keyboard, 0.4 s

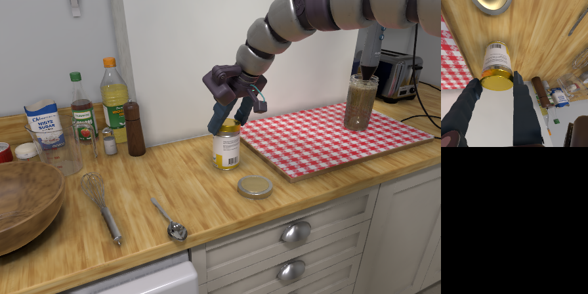R -20 363 818, -39 86 33, -74 -7 -67, 85. Camera 493, -1 46 89, 100 1 0

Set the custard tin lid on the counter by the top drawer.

> r4 w1 x10
